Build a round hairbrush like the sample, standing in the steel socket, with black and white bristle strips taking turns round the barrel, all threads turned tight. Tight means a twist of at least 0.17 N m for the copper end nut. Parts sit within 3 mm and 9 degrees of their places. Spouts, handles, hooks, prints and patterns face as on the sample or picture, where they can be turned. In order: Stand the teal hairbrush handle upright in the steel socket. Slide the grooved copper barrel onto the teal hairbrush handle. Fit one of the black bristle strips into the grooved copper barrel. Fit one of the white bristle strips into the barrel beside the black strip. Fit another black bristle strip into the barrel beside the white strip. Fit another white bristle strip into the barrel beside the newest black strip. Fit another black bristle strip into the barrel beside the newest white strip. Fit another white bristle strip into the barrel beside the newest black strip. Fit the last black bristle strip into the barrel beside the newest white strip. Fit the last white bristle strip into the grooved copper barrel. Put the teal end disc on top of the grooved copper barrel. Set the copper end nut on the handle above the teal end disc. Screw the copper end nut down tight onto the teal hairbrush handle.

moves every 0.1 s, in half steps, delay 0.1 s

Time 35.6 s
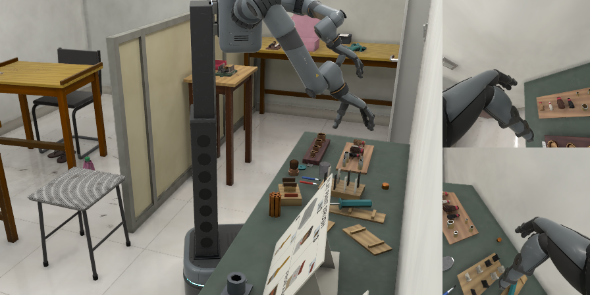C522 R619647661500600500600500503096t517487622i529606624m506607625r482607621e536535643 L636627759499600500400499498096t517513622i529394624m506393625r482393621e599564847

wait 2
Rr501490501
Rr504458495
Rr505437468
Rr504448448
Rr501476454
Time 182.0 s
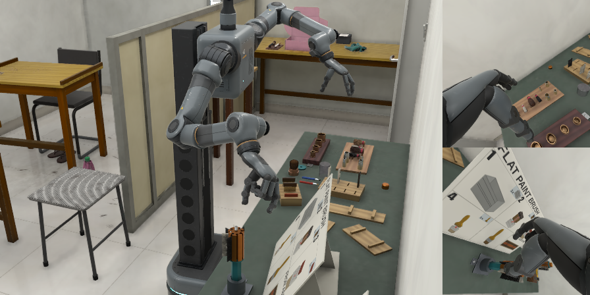C522 R527656544472589464578500437030t517514624i526579625m506544575r487540567e469643640 L625642752492599486411499546096t517513622i529394623m506393625r482393621e571574849

R550506584t500508500i499488500
R550508589500498500500t500506500i499488500
R552510589500496500500t500508500i500495500
R552512589500496500500t500509500i500494500
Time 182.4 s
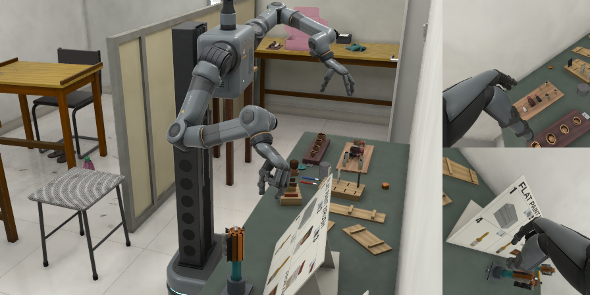C522 R537658561472589463579499439016t517523624i525566625m506544575r487540567e469647646 L625642752492599486411499546096t517513622i529394623m506393625r482393621e571574849

R550514589500496500500t500502499i500495499m500500499
R550516589502494499500t500501500i500498500m500500499
R550516589502494499500t500501500i500499500m500499500
R550516589t500505499i500496499m500500499r500500499
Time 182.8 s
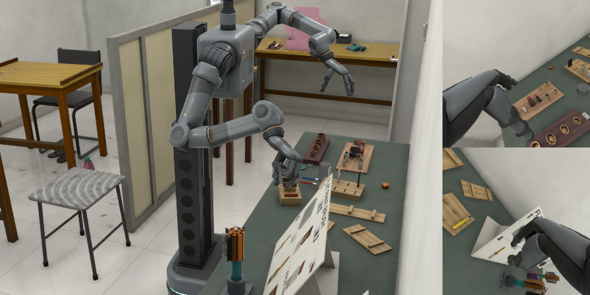C522 R548661581474589462581499442009t517528623i525562625m506544574r487540567e470652652 L625642752492599486411499546096t517513622i529394623m506393625r482393621e571574849

R552516589500496500500t500501500i500499500m500500501r500500501e512512516
R551516587500494500500t500501500i500501500r500500501
R553518587502494499500m500500501
R553518587502494499500
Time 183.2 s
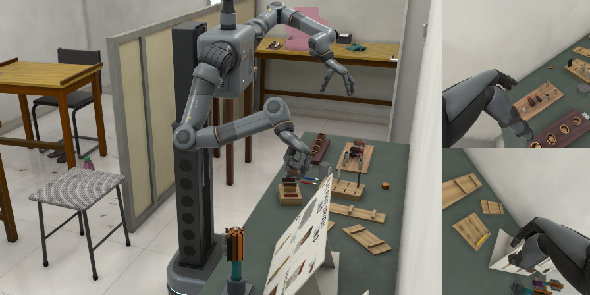C522 R561665603476589461584498445006t517530623i525562625m506544575r487540567e474656657 L625642752492599486411499546096t517513622i529394623m506393625r482393621e571574849

R553520587502494501500r500500499
R553520585502494501500
R553520585502494499500
R553520585502494499500
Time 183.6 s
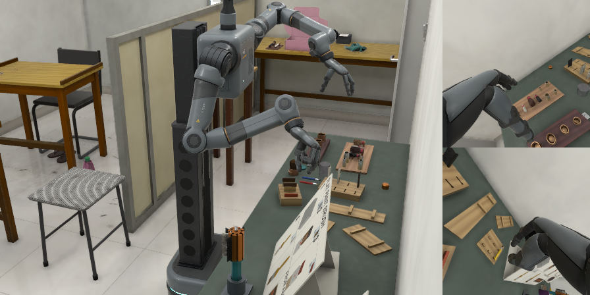C522 R573669622478589461586499449006t517530623i525562625m506544575r487540566e481659661 L625642752492599486411499546096t517513622i529394623m506393625r482393621e571574849

R553522585e544514513
R553524585502496501500e546512514
R556524584504494501500e549512519
R556524584e551512524
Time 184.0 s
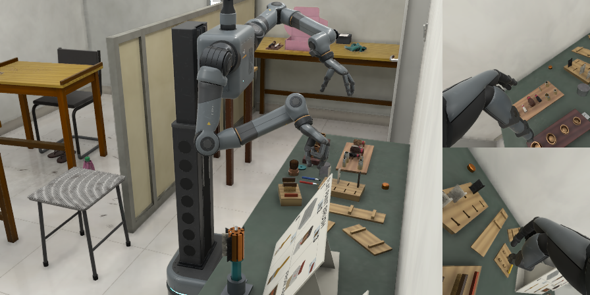C522 R586674641479590461588499452006t517530623i525562625m506544575r487540566e492662664 L625642752492599486411499546096t517513622i529394623m506393625r482393621e571573849

R553524581502496499500
R550524576
R541522565502498499500
R534518554e537500503
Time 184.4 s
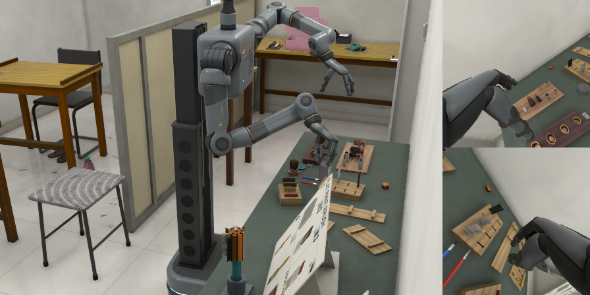C522 R597680658480590462589500454006t517530623i525562625m506544575r487540566e502664670 L625642752492599486411499546096t517513622i529394623m506393625r482393621e571574849

R534520552e541496489
R538522553e545492489
R530518545502498501500e537492488
R518512531e523496492
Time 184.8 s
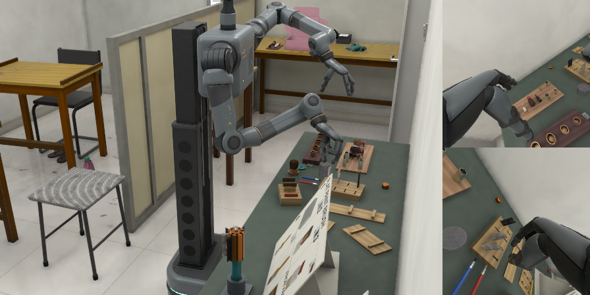C522 R604683668481590462589500454006t517530623i525562625m506544575r487540566e509663669 L625642752492599486411499546096t517513622i529394623m506393625r482393621e571573849

R508504515
hold
hold
hold
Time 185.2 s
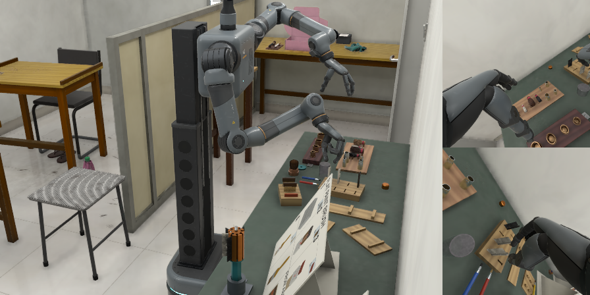C522 R605684671481590462589500454006t517530623i525562625m506544575r487540566e512662668 L625642752492599486411499546096t517513622i529394623m506393625r482393621e571574849

hold
R498508499
R498518499
R498526499501502498500
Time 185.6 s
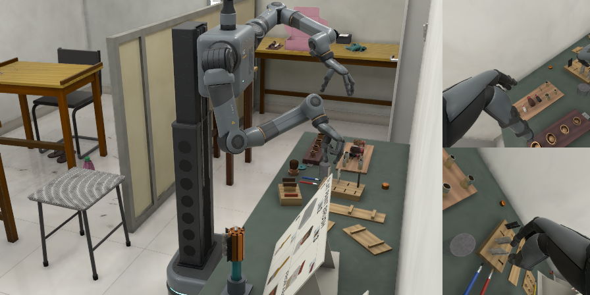C522 R605686671481591462589500455006t517530623i525562625m506544575r487540566e512663668 L625642752492599486411499546096t517513622i529394623m506393625r482393621e571574849

R498530499
R500526500500500500500
R500520500
R500512500
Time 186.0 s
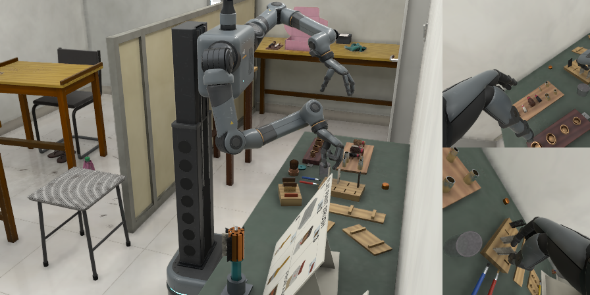C522 R605692671481591462589500454006t517530623i525562625m506544575r487540566e510663668 L625642752492599486411499546096t517513622i529394623m506393625r482393621e571574849

hold
hold
Rt505502501i500498500
Ri500495499
Rt504503501
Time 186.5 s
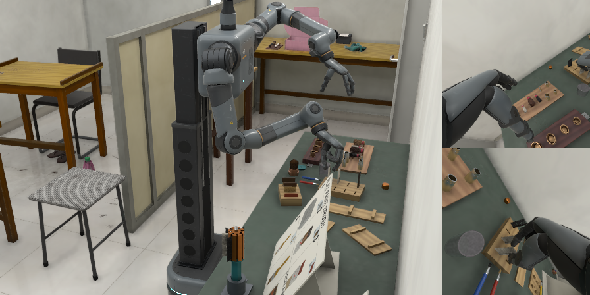C522 R605692671481591462589500454005t519531624i525561625m506544575r487540566e510663668 L625642752492599486411499546096t517513622i529394623m506393625r482393621e571574849

Rt502505500i499495499
Rt502506499i500495498
Rt501506499i499495498
Ri500495498
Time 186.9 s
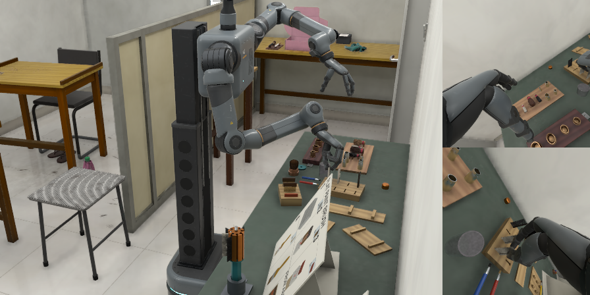C522 R605692671481591462589500454000t523537624i524554623m506544575r487540566e510663668 L625642752492599486411499546096t517513622i529394623m506393625r482393621e571574849

Rt500504499i499495498
Rt501506499
Rt501508498
Rt501509497
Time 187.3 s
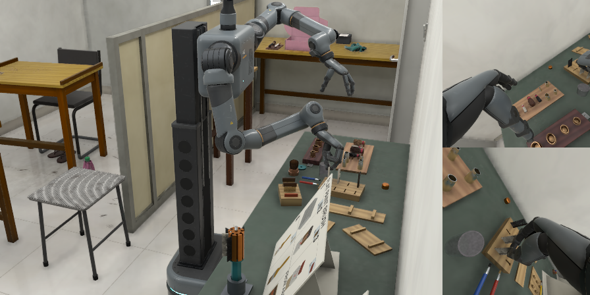C522 R605692671481591462589500454000t523538624i524554622m506544575r487540566e510663668 L625642752492599486411499546096t517513622i529394623m506393625r482393621e571574849

Rt501508498
R500498500t501507498
R500488500
R500476500
